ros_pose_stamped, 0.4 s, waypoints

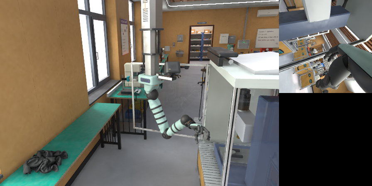R 572 -162 1130, 51 -68 -53, 78 12 61, 67, tips 15 6 124, 24 88 125, 5 88 125, -11 40 66, -27 37 60. Base. Camera 1057 -1261 1825, -66 69 -30, 73 69 -3
pose: {position: {x: 0.5716, y: -0.1620, z: 1.1299}, orientation: {x: 0.664, y: 0.568, z: -0.031, w: 0.486}}
gripper: {position: 0.0672}
thumb: {thumb_x: 0.0148, thumb_y: 0.0057, thumb_z: 0.1244}
index: {index_x: 0.0242, index_y: 0.0878, index_z: 0.1254}
middle: {middle_x: 0.0050, middle_y: 0.0879, middle_z: 0.1252}
ring: {ring_x: -0.0113, ring_y: 0.0396, ring_z: 0.0664}
little: {little_x: -0.0270, little_y: 0.0373, little_z: 0.0596}
base: {forward: 0.0000, left: 0.0000, turn_left: 0.000}

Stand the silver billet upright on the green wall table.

pose: {position: {x: 0.5583, y: -0.0260, z: 1.0768}, orientation: {x: 0.559, y: 0.675, z: -0.037, w: 0.480}}
gripper: {position: 0.0670}
thumb: {thumb_x: 0.0148, thumb_y: 0.0055, thumb_z: 0.1244}
index: {index_x: 0.0243, index_y: 0.0879, index_z: 0.1254}
middle: {middle_x: 0.0050, middle_y: 0.0881, middle_z: 0.1252}
ring: {ring_x: -0.0115, ring_y: 0.0395, ring_z: 0.0665}
little: {little_x: -0.0274, little_y: 0.0380, little_z: 0.0595}
